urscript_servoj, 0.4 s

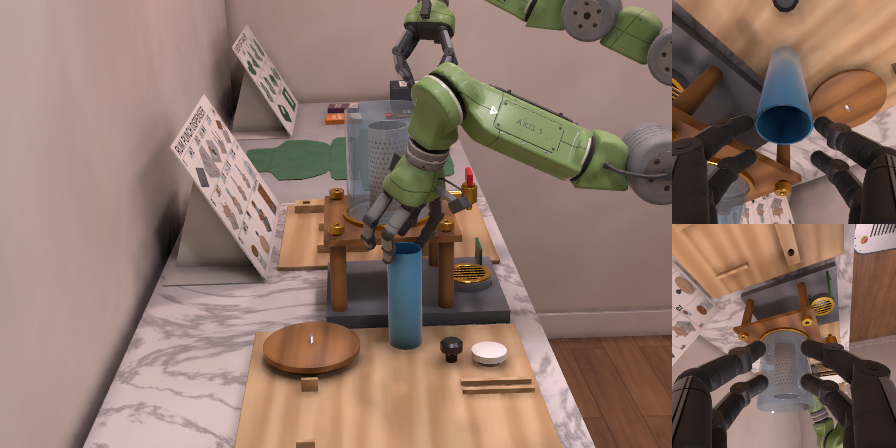R joints 15 38 65 13 101 -150 -107, 639 -196 339, 9 57 -82, -99 15 0, 31, tips 19 -24 146, 18 23 146, -18 24 146, -18 -24 147. L joints 8 9 57 50 58 -123 -86, 642 210 176, 31 -22 -93, 57 82 0, 55, tips 19 35 147, 18 -36 147, -18 -35 147, -18 35 147. Torso joints 824. Base. Camera 483 1518 697, 18 -92 -35, -98 -17 -4
servoj([0.2617, 0.6547, 1.1275, 0.2327, 1.7674, -2.6262, -1.8716]) # right
rq_move(192) # right
set_thumb([0.019, -0.024, 0.146]) # right
set_index([0.018, 0.023, 0.146]) # right
set_middle([-0.018, 0.024, 0.146]) # right
set_ring([-0.018, -0.024, 0.147]) # right
servoj([0.1384, 0.1623, 0.9930, 0.8687, 1.0055, -2.1419, -1.4995]) # left
rq_move(144) # left
set_thumb([0.019, 0.035, 0.147]) # left
set_index([0.018, -0.036, 0.147]) # left
set_middle([-0.018, -0.035, 0.147]) # left
set_ring([-0.018, 0.035, 0.147]) # left
set_torso([0.824])
set_base([0.000, 0.000, 0.0000])

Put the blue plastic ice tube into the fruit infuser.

rq_move(191) # right
set_index([0.018, 0.024, 0.146]) # right
set_middle([-0.018, 0.023, 0.146]) # right
set_ring([-0.018, -0.023, 0.146]) # right
rq_move(192) # left
set_thumb([0.019, 0.022, 0.145]) # left
set_index([0.018, -0.018, 0.144]) # left
set_middle([-0.018, -0.017, 0.144]) # left
set_ring([-0.018, 0.017, 0.143]) # left
set_base([0.000, 0.000, 0.0003])
